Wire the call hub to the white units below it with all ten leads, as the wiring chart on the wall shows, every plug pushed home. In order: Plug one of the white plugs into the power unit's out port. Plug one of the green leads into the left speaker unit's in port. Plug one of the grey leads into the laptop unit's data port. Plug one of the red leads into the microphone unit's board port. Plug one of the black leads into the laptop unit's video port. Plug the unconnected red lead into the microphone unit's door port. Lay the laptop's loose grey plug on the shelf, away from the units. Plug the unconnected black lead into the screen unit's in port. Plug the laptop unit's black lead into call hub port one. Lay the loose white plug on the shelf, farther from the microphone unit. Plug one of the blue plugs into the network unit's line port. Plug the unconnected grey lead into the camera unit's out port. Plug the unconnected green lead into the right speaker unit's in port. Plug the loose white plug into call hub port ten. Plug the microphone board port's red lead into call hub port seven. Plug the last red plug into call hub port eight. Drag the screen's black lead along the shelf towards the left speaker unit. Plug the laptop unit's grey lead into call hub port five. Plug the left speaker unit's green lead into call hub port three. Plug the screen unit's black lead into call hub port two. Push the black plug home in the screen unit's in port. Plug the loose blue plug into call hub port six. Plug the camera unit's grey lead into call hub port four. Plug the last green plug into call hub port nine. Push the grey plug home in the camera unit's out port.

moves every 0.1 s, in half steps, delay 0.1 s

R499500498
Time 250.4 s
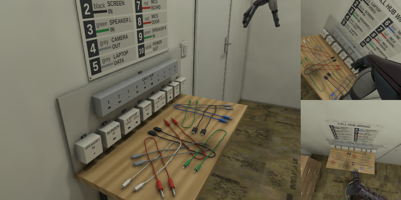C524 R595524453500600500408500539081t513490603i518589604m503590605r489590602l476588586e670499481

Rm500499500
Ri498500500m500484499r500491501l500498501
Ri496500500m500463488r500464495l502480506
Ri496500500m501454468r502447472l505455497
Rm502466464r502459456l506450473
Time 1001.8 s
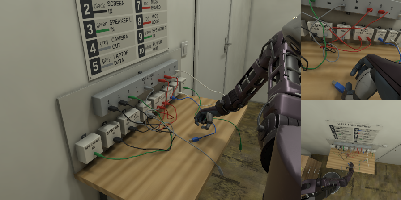C524 R547627460455585474450500587008t514524589i515552590m505536562r492534555l482533550e599538419

B510456497
B509458498
B508466498
B505479499
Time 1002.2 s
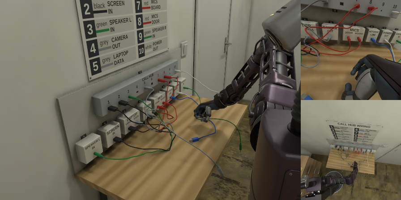C524 R550629479454585474451501587012t514522590i514556591m505536563r492534556l482533550e601538436

hold
hold
hold
hold
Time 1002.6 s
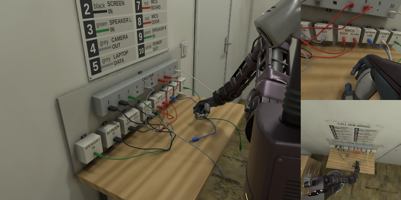C524 R550628484454585474451501587012t514522590i514556591m505536563r492534556l482533550e602538441

hold
hold
hold
hold
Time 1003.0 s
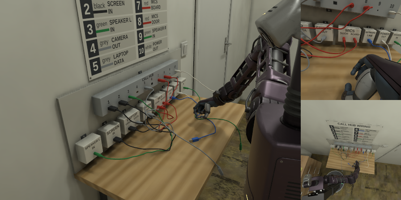C524 R550628484454585474451501587012t514522590i514556591m505536563r492534556l482533550e602538441

R498500496
R497502488499500503500
R492504475498500505500e502502499
R488506457498502510500e504498498
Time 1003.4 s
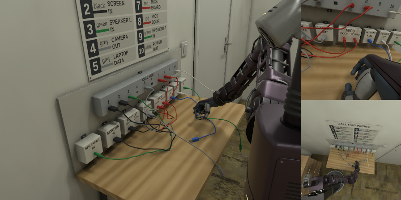C524 R550628483454585474451501587012t514522590i514556591m505536563r492534556l482533550e602538441

R489508443498504510500e505498497
R490508436499508512500e511500495
R495512434499512507500
R499512436499514503500
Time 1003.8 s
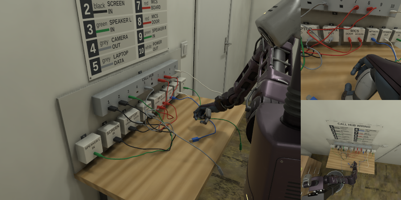C524 R548630473447581474454498589012t514522590i514556591m505536563r492534556l482533550e604538440

R502512444497512499500e511502495
R504512456498510496500e512504497
R503508470498506496500e510504498
R501504484
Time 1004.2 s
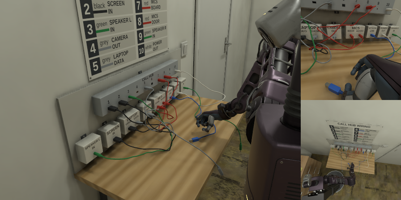C524 R549632462445580478462499593012t514522590i514556591m505536563r492534556l482533550e606538439

hold
hold
R486514493
R473530486500502500500
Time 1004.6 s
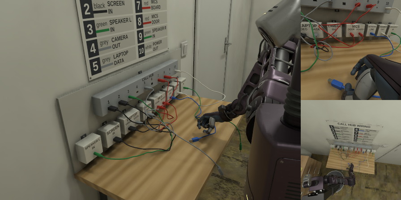C524 R549633460445581478463500593012t514522590i514556591m505536563r492534556l482533550e606538439

R471538485
R477536489
R486530493
R493524494
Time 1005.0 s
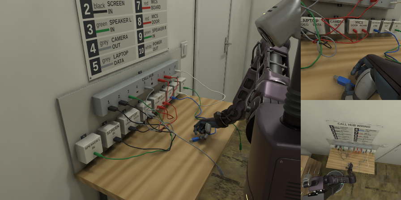C524 R544639458445581479464500593012t514522590i514556591m505536563r492534556l482533550e602544444

R496514497
hold
hold
hold
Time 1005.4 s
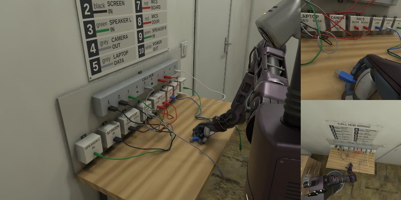C524 R543643458445581479464500593012t514522590i514556591m505536563r492534556l482533550e602547446

Rt501505500i501495500
hold
Ri501495500
Rt500502500i500495500
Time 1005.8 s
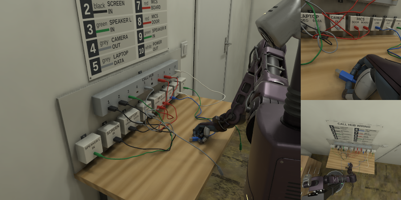C524 R543643458445581479464500593006t515526590i515552592m505536563r492534556l482533550e602547446

Ri500495500
Rt500498500i500499500
Rt501509496i502491495m500500498r500500498l500500499
Rt502519490i504483488m500500497l500500498
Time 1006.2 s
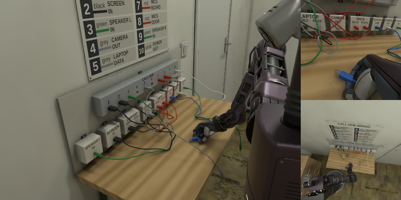C524 R543643458445581479464500593005t515525591i515549592m505536562r492534556l482533550e602547446

Rt503524485i505479483r500500497l501500498
Rm500500497l501500498
Rt503522486i505479485r500500498l501500498
Rt502518489i504482488m500500497r500500498l501500498
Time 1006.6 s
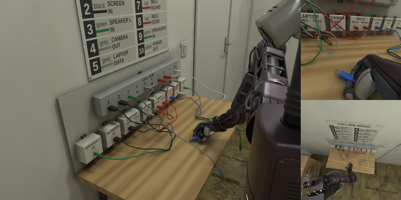C524 R543643458445581479464500593003t515527591i515548592m505537559r492534553l483533548e602547446

Rt502514493i503486492r500500498l500500498
Rt501513494i502487493m500500497r500500498l500500498
R499492498i503487493r499500498l500500498
R502478499m500500498r499500498
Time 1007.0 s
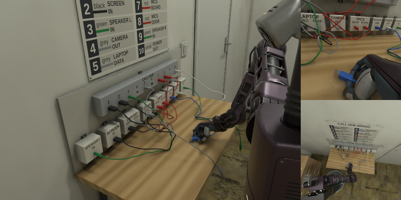C524 R543643458445581479464500593002t514527591i517548593m505537555r492534550l483533545e602547446

R504458503
R505442502t502513493i503487492m500501498r500501498l500501499
R507440501497502499500
R507448501
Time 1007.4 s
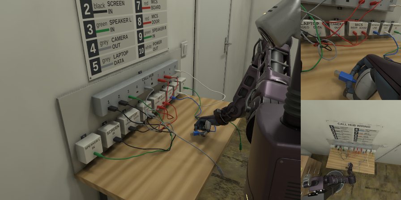C524 R545634458445581479464500593003t514527591i515548593m506537553r492534548l482534544e603540442

R504466500500500500500r500501499l500501499
hold
Rr500501499
R497500499
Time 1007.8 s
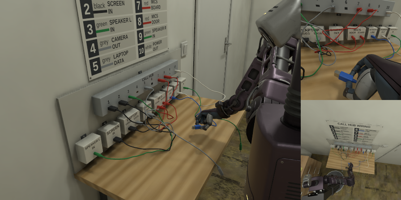C524 R546628459445581479464500593003t514527591i515548593m506538553r492535547l482535543e605534437

hold
R497496499
R499486498
R499472498
R499458498
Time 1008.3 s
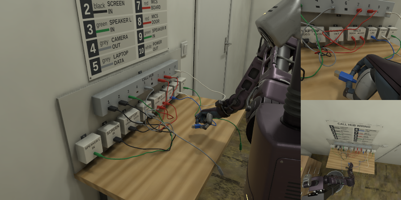C524 R546626459445581479464500593003t514527591i515548593m506538553r492536547l482535543e605533436

R498452496
R496454497
R497462499e521484470
R497478499e518494482
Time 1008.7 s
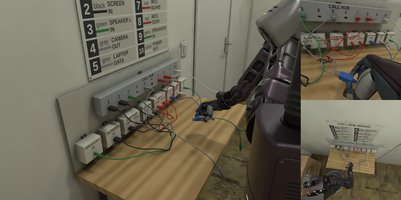C524 R546617459445581479464500593003t514527591i515548593m506538553r492536547l482535543e607527429

Re510502493
hold
hold
hold
B500496500
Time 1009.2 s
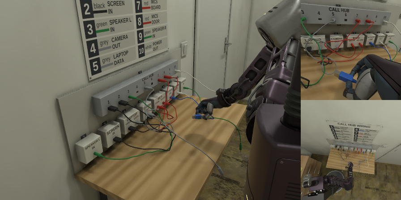C524 R546616459445581479464501593003t514527591i515548593m506538553r492536547l482535543e609526427

B499486499
B499472499
B499462499
B499459499
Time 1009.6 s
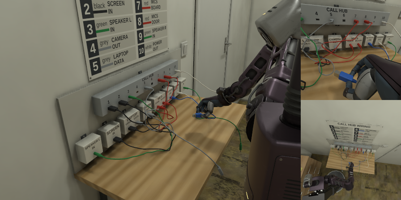C524 R547615463445581479465500593003t514527591i515548593m506538553r492536547l482535543e612526432

B499466498
B499480499
hold
hold
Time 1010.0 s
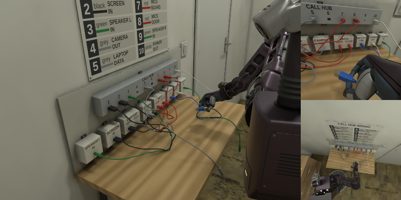C524 R553616477445581478465501594003t514527591i515548593m506538553r492536547l482535543e616526444

hold
hold
hold
hold
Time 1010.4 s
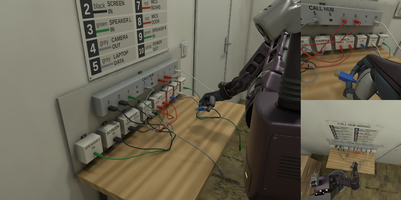C524 R553615476445581479465500594003t514527591i515548593m506538553r492536547l482535543e616526444

hold
hold
hold
hold
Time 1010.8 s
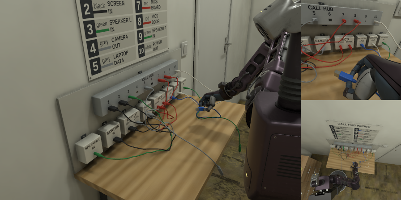C524 R553616476445581479465500594003t514527591i515548593m506538553r492536547l482535543e616526444

hold
hold
hold
hold
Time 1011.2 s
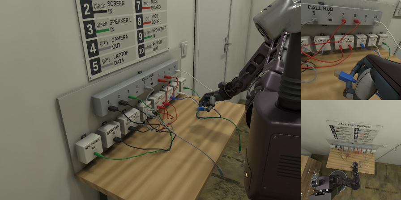C524 R553616476445581479465500594003t514527591i515548593m506538553r492536547l482535543e616526445

hold
R493494499493504499500
R487488502484508499500
R481484502475514499500
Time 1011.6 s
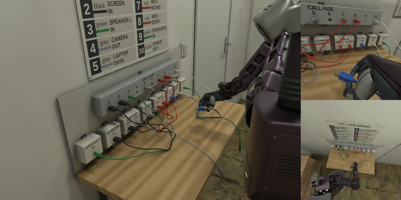C524 R553615476445581478465502594003t514527591i515548593m506538553r492536547l482535543e616525444

R479480503469516499500
R478480504467518500500t502514493i503485491
R478480504469516499500t503517491i504483489
R478480504469516499500t503519489i504481487
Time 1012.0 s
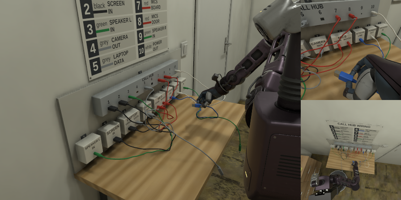C524 R549612477442575468475521595003t514527591i515548593m506538553r492536547l482535543e618526443

R478478504469516499500t504521487i505480484
R479480503469518499500t504523485i505478482
R479480503469518499500t504525483i506477480
R477480502467516500500
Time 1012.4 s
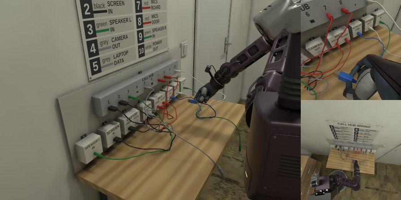C524 R545608478439568460485540591003t514527591i515548593m506538553r492536547l482535543e619527444

R477478502467516500500
R479480503466516498500
R479480503468516498500
R479480501469516499500
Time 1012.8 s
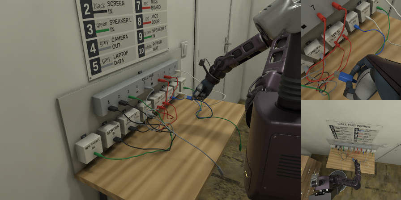C524 R541603478434558453496560580003t513528591i515548593m506538553r492536547l482535543e617529447

R479480501469518499500
R479480501467518500500
R479482503469516499500e481504516
R479482501469516499500t505526482i506476479
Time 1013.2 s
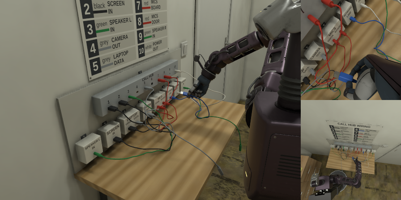C524 R536598479428546449506578562003t513528591i515548593m506538553r492536547l482535543e615530449

R477480502466516498500
R474480506467516500500
R472482511468516502500
R464484517467514505500
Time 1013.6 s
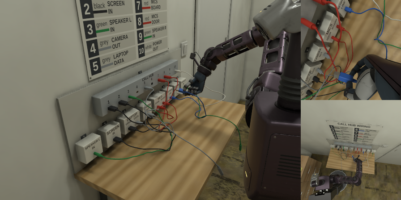C524 R532595480423536448511589544003t513528591i515548593m506538553r492536547l482535543e611531452

R457484525465512506500
R447486534466510507500
R443488538467508509500
R448490536472508511500
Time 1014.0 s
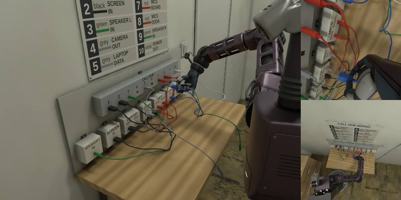C524 R523590485417519448511598518003t513528591i515548593m506538553r492536547l482535543e605537460

R460492528477506509500e465542530
R478494515487504506500
R491496504495502503500
Rt505524484i505477481
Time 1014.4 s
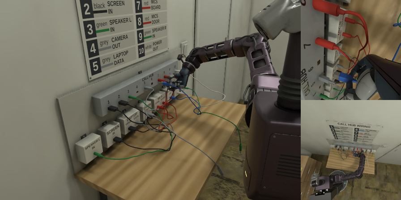C524 R515589491414506449507600502003t513528591i515548593m506538553r492536547l482535543e599546466

Rt504520488i504480486m500501499r500501499l500501499
Rt503515492i503484490
Rt503514493i503485491
hold
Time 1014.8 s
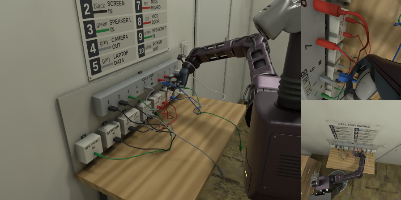C524 R515588492414505450506600500003t513528591i516548593m505538552r492536546l481536542e599546466

Rm500500501r499500501l500500501
hold
hold
hold
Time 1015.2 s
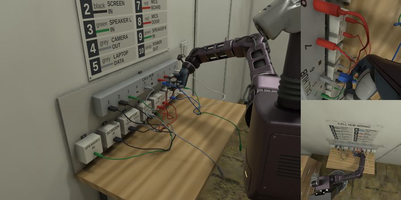C524 R515588492414505450506600501004t513527591i515548594m505538552r491536546l481536542e599546466

hold
hold
R483506506496502491500
R467512514490504485500
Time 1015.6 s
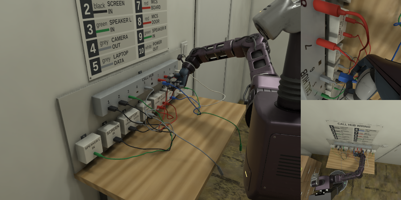C524 R515588492414505450506600501004t513527591i515548594m505538553r491536547l481536543e599546466

R457514521490504485500
R458508522494502492500t504517491i504483489
R473502513t504519489i504481487
Rt504521487i505480484
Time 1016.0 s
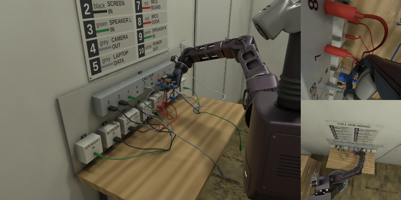C524 R508591496414510451515599495003t513527591i515548594m505538553r491536547l481536543e588548469

Ri505480485
Rt503516491i503484489m500500499r500500499
Rt503514493i503486491
hold
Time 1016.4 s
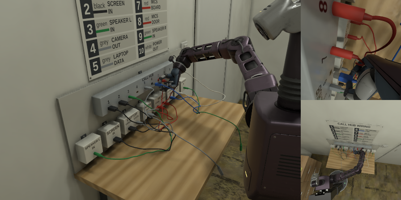C524 R506591497413510451514599495003t513527591i515548594m505538552r491536547l481536543e586549469

Ri503486490m500499500
hold
R498498501499500498500
R494498505498500496500
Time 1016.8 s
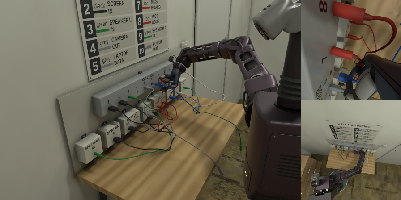C524 R506591497413510451514599495003t513527591i515548594m505538552r491536546l481536543e586549469

R488500508498500496500
R486500507
R488500503
hold
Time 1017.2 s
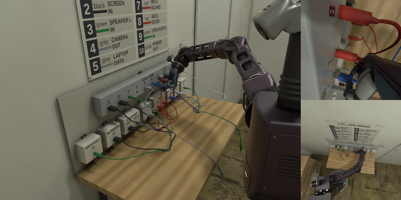C524 R504591498414511451516598493003t513527591i515548594m505538552r491536546l481536543e582549469

Rt504517491i504484489m500500501
R496500500t504519489i504482487
Rt505521487i505480484
Rt505523485i505478482
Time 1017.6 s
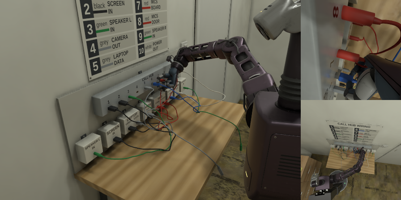C524 R504591498414511451516598493003t513527591i515548593m505538553r491536546l481536543e581549470

Rt506525483i506477480
Rt506526482i506476479
Rt505524484i505477481
R497500499502506499500t505521487i505479484
R497500499504514500500t504519489i504481486
R497500499505518502500t504518490i504483487
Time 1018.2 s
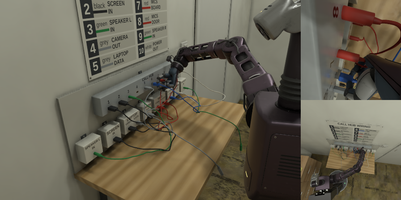C524 R504591498414511451516598494002t513528591i515548594m505538553r491536546l481536543e582549469

R498500501505518502500t504516491i504484488
R498500501505518502500t504515492i504484489
R497502499505518502500i503485490
Rt504514493
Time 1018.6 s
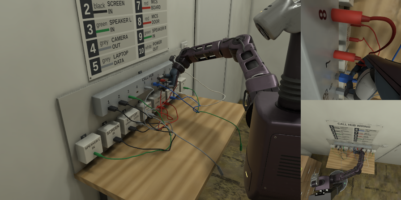C524 R504591499408512463514599495003t512528591i515548594m505538553r491536546l481536543e588547468

R498500501i503486491
hold
Rr500500501
hold
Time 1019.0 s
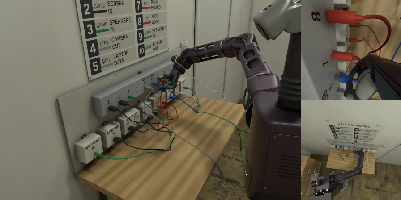C524 R504591499406512468514599496003t512528591i515548594m505538553r491536546l481536543e589546468

Rt504519489i504481486l501499501
Rt506525483i506476479
R496498500500502500500t506526482i506475478l501500500
R490498502497504499500
R485500505495504498500
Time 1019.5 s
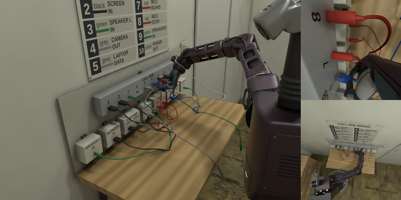C524 R504591499406512468514599496003t512528591i515548594m505538553r491536547l482535543e589546468

R481500507492504497500
R482500509490502498500
R479500512490502498500
R479500512492502497500
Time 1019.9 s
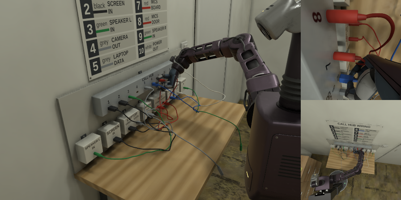C524 R502591500406512469515598490002t511529591i515549594m505538553r491536547l482535543e586547468

hold
R487502506
hold
hold
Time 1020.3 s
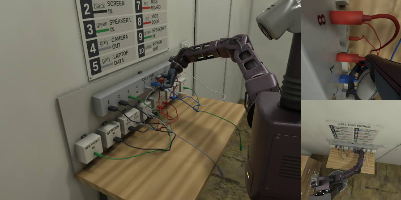C524 R501591501406512469517598486002t509529590i515549594m505538553r491536547l482535543e583547469

R490502502t509522485i506476480
R494500501t507512494i503487489m500499504r500498502l501498502
R497500499t505499499i500503496m500501506r501497504l501498505
R500498496t505493501i499509497m500499508r500499504l500499504
Rt505491502i499509499m500498504r500500504l500500502
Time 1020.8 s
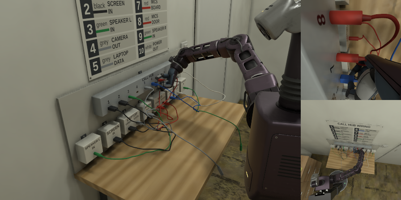C524 R501591501405512469516598486002t511528590i515550592m506537556r492534550l483534545e584547469

R504500494t502493500i499508500m500499503r500500503l500500501
R516498488t500498499r500500504l500500501
R533496480r500500504l500500501
R550488479r500500505l500500501
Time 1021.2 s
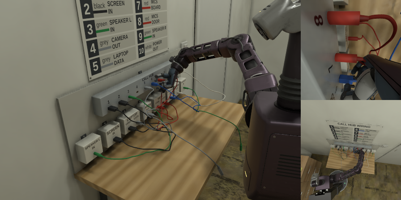C524 R503591500406512469517598486015t515520591i514559591m506536562r492534554l482533548e587546468

R560482482i500498500l500500501
R564476490502498499500r500501502e547480482
R564472494504494500500r500501499l500499501e539476479
R559470494513488498500i500499500r500500497e534474477
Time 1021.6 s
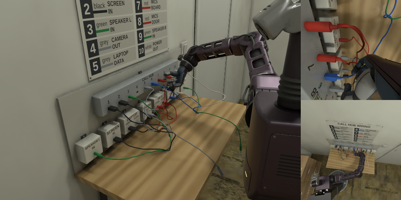C524 R514588497406512469516598487014t514521590i514559591m506536562r492534559l482533549e598544465

R553470490521482497500
R547470487527478496500
R541470483527476496500
R538472482528476498500
